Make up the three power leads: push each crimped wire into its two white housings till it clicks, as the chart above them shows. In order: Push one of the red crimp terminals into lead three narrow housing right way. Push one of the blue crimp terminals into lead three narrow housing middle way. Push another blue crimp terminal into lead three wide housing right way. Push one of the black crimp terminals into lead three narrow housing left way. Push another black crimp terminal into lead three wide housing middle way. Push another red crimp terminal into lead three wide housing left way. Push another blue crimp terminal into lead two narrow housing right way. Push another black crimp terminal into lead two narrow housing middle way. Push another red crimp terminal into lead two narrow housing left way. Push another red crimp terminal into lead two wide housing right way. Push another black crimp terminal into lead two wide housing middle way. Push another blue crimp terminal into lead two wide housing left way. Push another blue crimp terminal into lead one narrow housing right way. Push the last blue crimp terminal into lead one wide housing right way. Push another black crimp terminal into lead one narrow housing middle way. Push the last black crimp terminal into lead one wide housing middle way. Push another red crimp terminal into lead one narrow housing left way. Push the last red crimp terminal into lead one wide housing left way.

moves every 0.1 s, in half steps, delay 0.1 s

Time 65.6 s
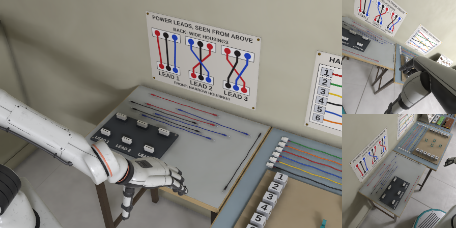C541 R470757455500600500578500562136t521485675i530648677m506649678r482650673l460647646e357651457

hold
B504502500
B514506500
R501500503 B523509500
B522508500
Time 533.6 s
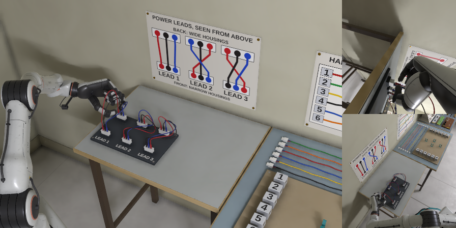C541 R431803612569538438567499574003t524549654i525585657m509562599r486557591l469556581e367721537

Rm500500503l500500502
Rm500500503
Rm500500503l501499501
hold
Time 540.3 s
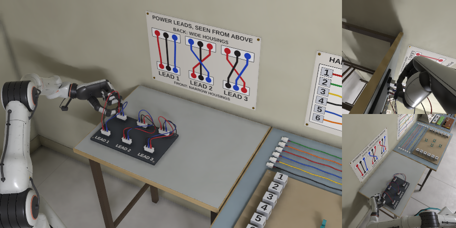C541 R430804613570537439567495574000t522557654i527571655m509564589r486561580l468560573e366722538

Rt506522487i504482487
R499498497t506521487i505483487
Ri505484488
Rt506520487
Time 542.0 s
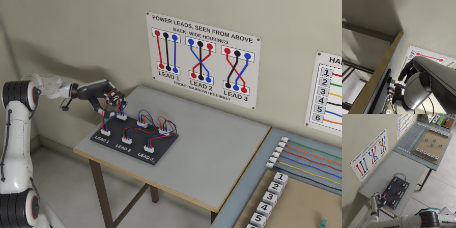C541 R431804612570537439567495574007t524546654i526587657m509562606r486557594l470555585e367722537

R499496497
R501496498498500503500t500501500
R503494499497500505500
R504494498497500505500t500501500
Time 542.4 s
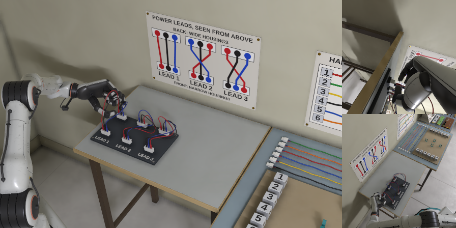C541 R431804612570537439567496574006t524547654i526587657m509562606r486557594l470555585e367722537

R501494498497500505500
R501496498t500501500
hold
hold
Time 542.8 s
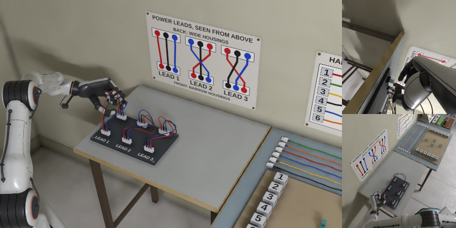C541 R431803612569538438567500574005t524548654i526587657m509562606r486557594l470555585e367721537

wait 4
R497498498
R495498497
R497498498
hold
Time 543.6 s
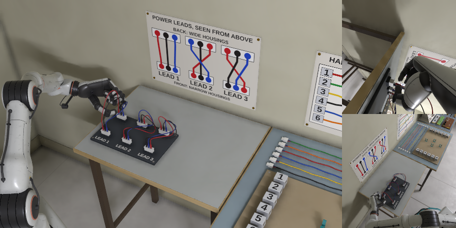C541 R431803612569538438567500574004t524549654i526587657m509562606r486557594l470555585e367721537

hold
hold
Rt500504500i500497500
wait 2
Rt500502500i500497500
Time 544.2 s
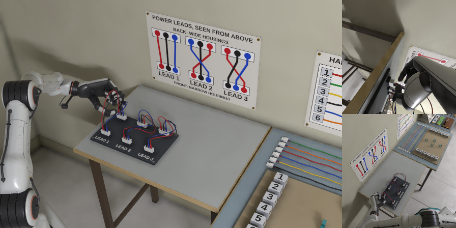C541 R431803612569538438567500574001t524552654i526585657m509562606r486557594l470555585e367721537

Rt500502500
Rt500502500i500497500
Rt500503500i500497500
Rt500503500i500497500
Rt500503500i500497500
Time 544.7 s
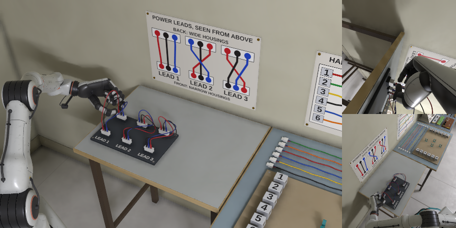C541 R431803612569538438567500574000t524555654i526582657m509562606r486557594l470555585e367721537

Rt500503500i501497499
Rt500498500i501497499
Ri500497500
Rt500501499i499501499
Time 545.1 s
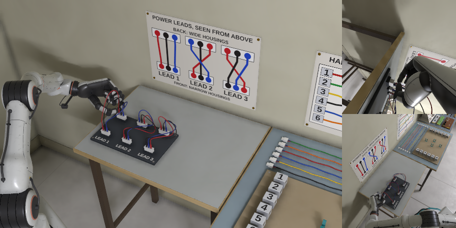C541 R431803612569538438567500574000t524557655i527579657m509562606r486557594l470555585e367721537

Rt501510496i501495496m500500497r500500497l500500497
Rt503518491i503488491m500499495r500500496l501500496
Rt503518490i503485490r500500496
Rt503518490i503483490m500500495r500500496l501501496
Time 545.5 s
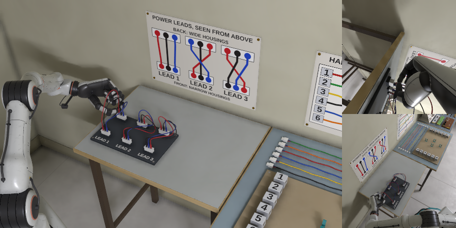C541 R431803612569538438567500574000t525558654i527578656m509562603r486557591l470555582e367721537

Rt502519489i502482489m500500495r500500496
Rt503519489i504482489m500500496r500500496l501501497
Rt504520488i504481488m500500496r500501496l500501497
Rm500500496r500501496l500501497
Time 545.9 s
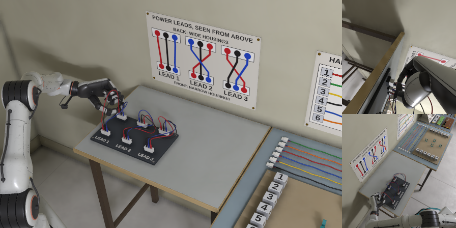C541 R431803612569538438567500574000t524558654i527578656m509561597r486557586l470557578e367721537

Rt504521487i504480487m500500496r499501496l500501497
Ri504479487m500501496r499501497l500501497
hold
Rm500502498r500502498l500501498
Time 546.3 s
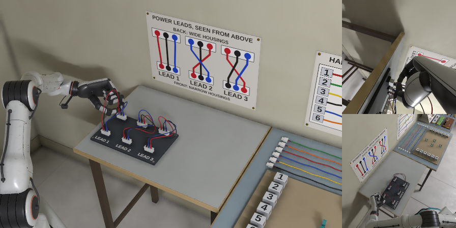C541 R431803612569538438567500574000t524558654i526578656m509562592r486558582l470558574e367721537

R499498497
R499498495501502498500
R499500495502502497500t504522487m500501499r499502499
R499500495
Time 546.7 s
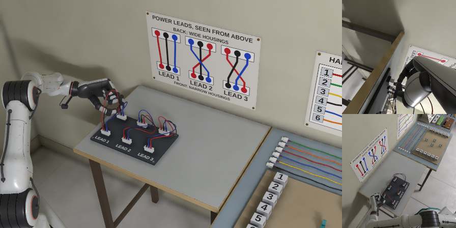C541 R431803612569537438568499574000t524558654i526578656m509564590r486560580l469559572e367721537

R499502495501500498500
R499502495502500497500
R499504495
R499504495501500498500
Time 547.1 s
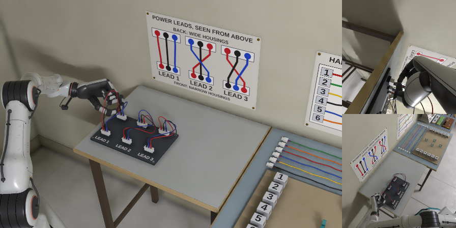C541 R430803612570537438567496574000t524558654i526578656m509564589r485561579l469559572e367721537

R500506496
hold
R502506497
hold
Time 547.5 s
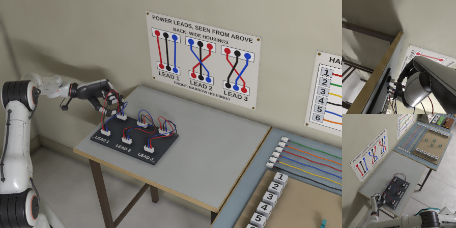C541 R431804612570537439567495574000t524558654i526578656m509564589r485561579l469559572e367722537

R500506496
R500506493
hold
hold
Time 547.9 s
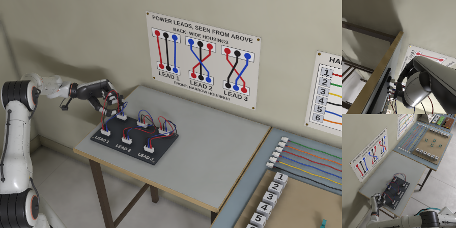C541 R430804612570537439567495574000t524558654i526578656m509564589r485561579l469559572e367722537

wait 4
R500508493
hold
R501510494
R502510497
R502512497
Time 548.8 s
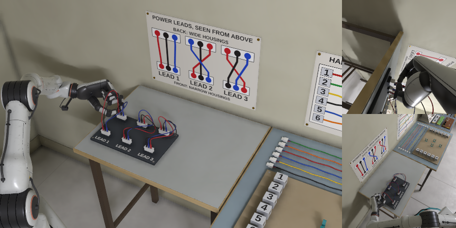C541 R430804612570537439567495574000t524558654i526578656m509564589r485561579l469559572e367722537

R501512494
hold
R501510491
R501512491
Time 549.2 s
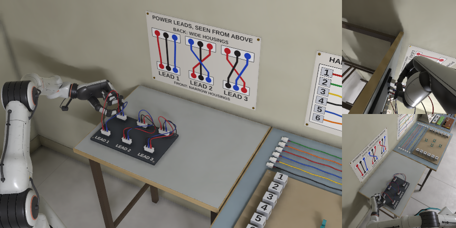C541 R430804612570537439567495574000t523558654i526578657m509564589r485561579l469559572e367722537

hold
R502514492
R503514495
hold
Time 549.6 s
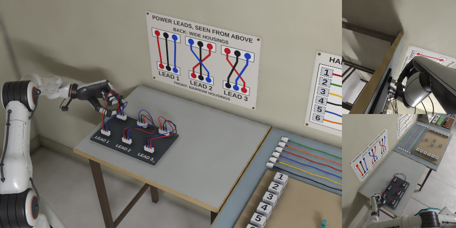C541 R430805612570537439567495574000t522558654i526578657m509564589r485561579l469559572e367722537

R502514492
hold
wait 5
R501512491
hold
